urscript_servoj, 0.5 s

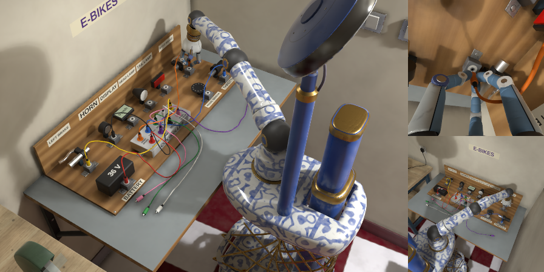R joints 34 67 10 29 -3 74 -30, 666 -340 72, 21 0 -98, 98 0 21, 8, tips 0 -17 146, 7 4 145, -9 5 145. Torso joints 505. Base. Camera -342 1078 1387, 38 -58 -72, -84 -54 -1
servoj([0.5929, 1.1688, 0.1697, 0.5051, -0.0520, 1.2910, -0.5284])
rq_move(241)
set_thumb([0.000, -0.017, 0.146])
set_index([0.007, 0.004, 0.145])
set_middle([-0.009, 0.005, 0.145])
set_torso([0.505])
set_base([0.000, 0.000, 0.0000])

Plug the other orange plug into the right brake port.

servoj([0.5967, 1.1647, 0.1697, 0.5564, -0.0505, 1.2392, -0.5264])
rq_move(255)
set_thumb([0.000, -0.002, 0.138])
set_index([-0.010, -0.006, 0.133])
set_middle([0.008, -0.005, 0.133])
